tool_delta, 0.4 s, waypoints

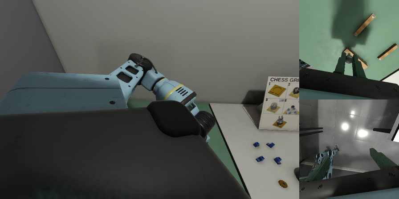R 456 189 -459, 0 100 0, 34 0 -94, 110. L 174 554 283, 1 100 1, 89 -1 45, 18. Base. Head 70 40. Camera 622, 0 64 76, 100 0 0

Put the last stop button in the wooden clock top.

R499500500 L642437453500500497482 B500500500
